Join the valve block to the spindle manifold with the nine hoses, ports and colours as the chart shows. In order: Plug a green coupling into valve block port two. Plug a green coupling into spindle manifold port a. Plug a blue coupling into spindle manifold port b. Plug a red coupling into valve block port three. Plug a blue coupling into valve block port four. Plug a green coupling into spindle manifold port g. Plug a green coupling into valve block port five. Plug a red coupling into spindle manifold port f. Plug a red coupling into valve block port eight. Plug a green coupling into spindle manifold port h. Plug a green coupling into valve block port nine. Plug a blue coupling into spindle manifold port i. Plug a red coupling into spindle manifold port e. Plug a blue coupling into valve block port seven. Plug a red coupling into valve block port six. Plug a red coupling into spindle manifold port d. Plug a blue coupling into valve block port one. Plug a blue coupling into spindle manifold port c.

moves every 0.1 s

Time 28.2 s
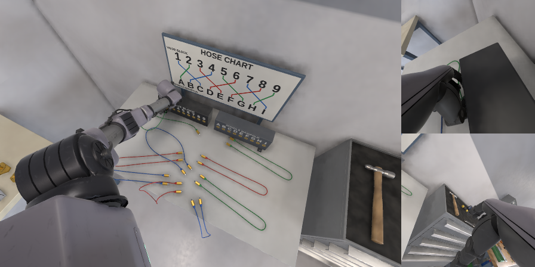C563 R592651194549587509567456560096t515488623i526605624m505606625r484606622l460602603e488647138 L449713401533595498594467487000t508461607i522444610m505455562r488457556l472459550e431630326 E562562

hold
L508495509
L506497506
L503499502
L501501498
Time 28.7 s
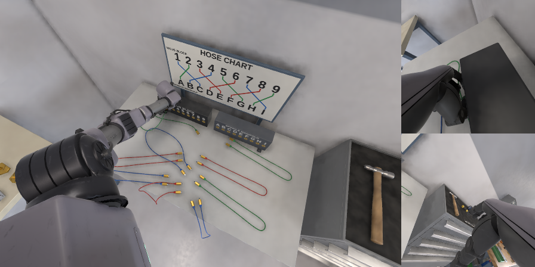C563 R591652192550586508568456559096t515488623i526605624m505606625r484606622l460602603e486648136 L450715399533594498593467485000t509461607i522444610m505455562r488457556l472459550e429632324 E562562

L499502496
L498503495
L498503495
hold
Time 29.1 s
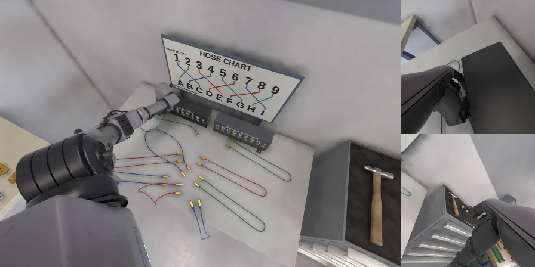C563 R591652192550586508567455559096t515488623i526605624m505606625r484606622l460602603e486649136 L449715398534594499593467484000t511462608i522444610m505455562r488457556l472459550e426632323 E562562

Lt507482489
hold
Lt505486492i499515490
L500502498t502495498i500506497
L500502499t500501500i500499500
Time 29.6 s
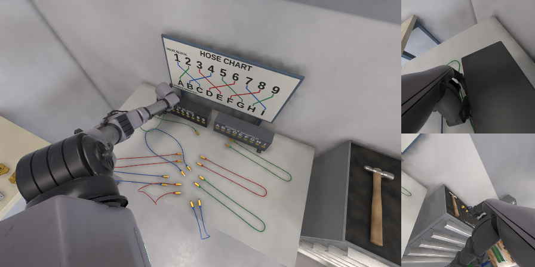C563 R591652192550586508567456559096t515488623i526605624m505606625r484606622l460602603e486649136 L449716398534594498593467484000t511463608i522445610m505455562r488457556l472459550e427632323 E562562

L500501499
Lt501501500i500499500
Li500499500
L500501500t500503500i500497500
Lt502505500i501494500m500501503r500501503l500501502
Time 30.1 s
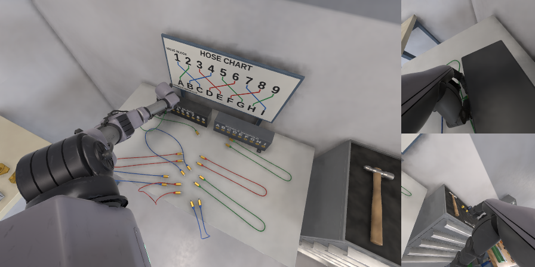C563 R591652192550586508567456559096t515488623i526605624m505606625r484606622l460602603e486649136 L449716398534594498593467484002t511466608i522441610m505455562r488457556l472459550e427632323 E562562

Lt503505500m500501506r500502506l500501504
Lt504504500i500498499r500502508l500501504
L500499500t503500500m500500506l500501505
L499497499i500501500m500500506r500501504l500501504
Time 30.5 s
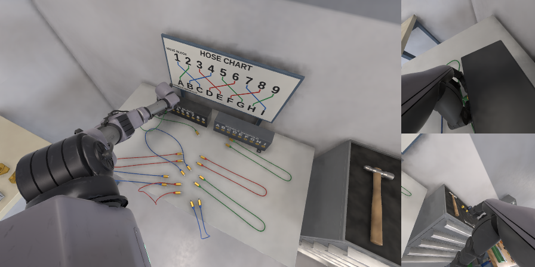C563 R591652192550586508567456559096t515488623i526605624m505606625r484606622l460602603e486649136 L449716398534594498593467484008t515470608i522438609m505456569r489460563l473461555e427632323 E562562

L497494498m500500505l500501504
L494489496m500500503r500500502l500501503
L494483493t500503501i500497500
L496479486501501501500
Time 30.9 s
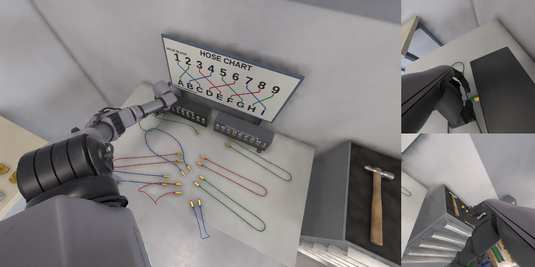C563 R591652192550586508567456559096t515488623i526605624m505606625r484606622l460602603e486649136 L447710396533594499593467484008t516470608i522437610m505456574r489460566l473462559e420629323 E562562

L502478479502503501500i500497500
L515483472503506501500t500502500
L528490469504508502500
L540497469506510503500
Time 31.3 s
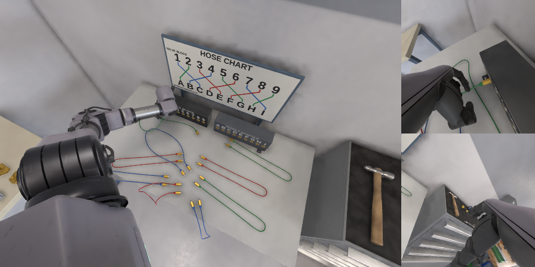C563 R591652192550586508567456559096t515488623i526605624m505606625r484606622l460602603e486649136 L452704387531595501592470476011t516472609i523435610m505456574r489460566l473462560e409625321 E562562

L548502470507512504500
L553504469508513504500
L554504469509513504500
L553504470509513504500
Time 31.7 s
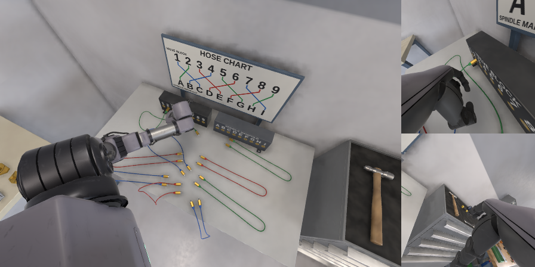C563 R591652192550586508568456559096t515488623i526605624m505606625r484606622l460602603e486649136 L475705373525596508587481455012t516473609i523435610m505456574r489460566l473462560e421642306 E562562

L552505471509512504500
L549506473508512503500
L544507475508511503500
L532510481506508503500
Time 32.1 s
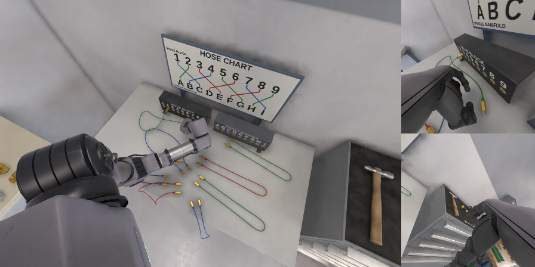C563 R591652192550586508567456559096t515488623i526605624m505606625r484606622l460602603e485649136 L493708362522596514580490440012t516473609i523435610m505456574r489460566l473462560e438653289 E562562

L520513489504506502500
L507514497
L499512501
L497509502
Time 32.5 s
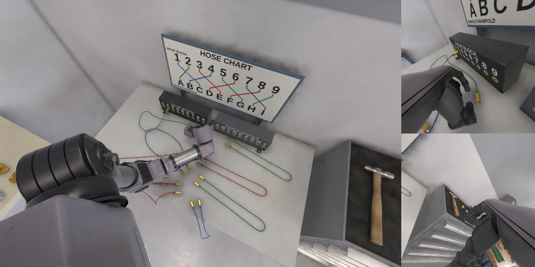C563 R591652192550586508567456559096t515488623i526605624m505606625r484606622l460602603e486649136 L496713361522596516577493437012t516473609i523435610m505456574r489460566l473462560e444654284 E562562

L498506502
hold
hold
hold
L502503504
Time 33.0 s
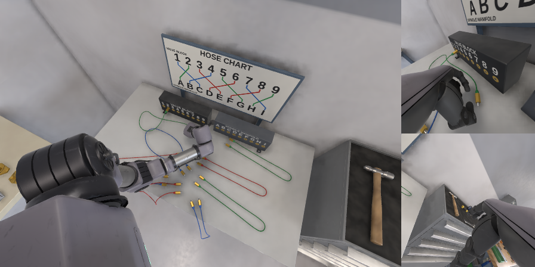C563 R591652192550586508567456559096t515488623i526605624m505606625r484606622l460602603e486649136 L496714361522596516577493437012t516473609i523435610m505456574r489460566l473462560e444654285 E562562

L504507510
L507512516
L508516518
L507518514
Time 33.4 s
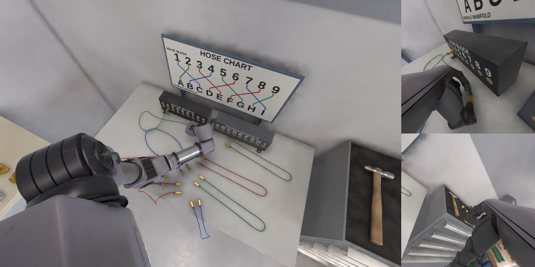C563 R591652192550586508567456559096t515488623i526605624m505606625r484606622l460602603e486649136 L498719367522596516577493437012t516473609i523435610m505456574r489460566l473462560e449654288 E562562

L504518509501499500500
L501516503
L500513500
L500508499
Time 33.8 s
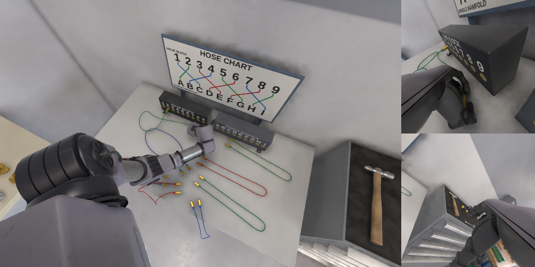C563 R591652192550586508567456559096t515488623i526605624m505606625r484606622l460602603e486649136 L499725369522596516578493438012t516473609i523435610m505456574r489460566l473462560e453653290 E562562

L500505497
L498502492
L497501487
L497501484
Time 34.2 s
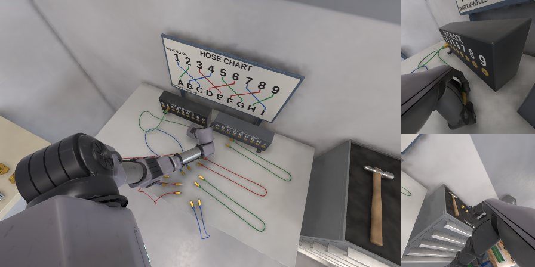C563 R591652192550586508567456559096t515488623i526605624m505606625r484606622l460602603e486649136 L498726366522596517578493438012t516473609i523435610m505456574r489460566l473462560e452654288 E562562

L497501483
L497500482i500499500
L496500482
L496501482
